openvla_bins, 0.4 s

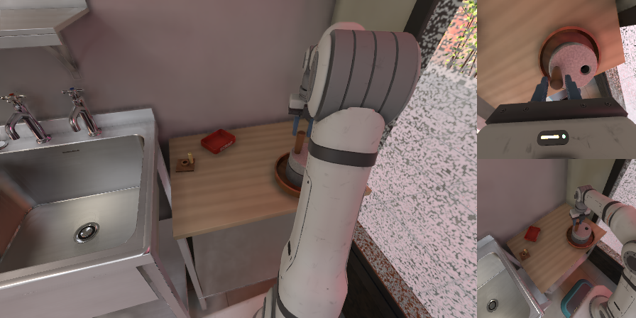R 208 -89 724, -1 75 67, 99 12 -12, 34. Base. Camera 1409, 0 -75 -66

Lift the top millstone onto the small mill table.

127 129 128 128 129 128 97 128 128 128
